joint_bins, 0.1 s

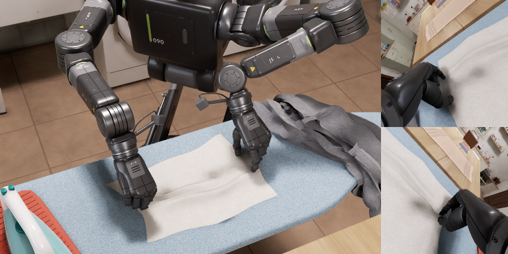R joints 102 -8 -89 43 90 -55 -3, 647 150 896, 6 -3 -100, 60 80 1, 0, tips 15 30 124, 19 43 123, 6 45 63, -10 43 56, -22 42 51. L joints -24 126 30 133 73 -82 122, 416 337 896, 0 0 -100, -60 -80 0, 33, tips 15 -14 124, 15 -80 125, 6 -44 74, -10 -41 66, -22 -39 60. Torso joints 188. Camera 1345 516 1893, -68 -25 -69, -35 94 2

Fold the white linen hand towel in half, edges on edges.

128 128 128 128 128 128 128 0 128 128 128 128 128 128 128 128 128 128 128 128 128 128 128 128 128 127 128 127 128 128 87 128 128 128 128 128 128 128 128 128 128 128 128 128 128 128 128
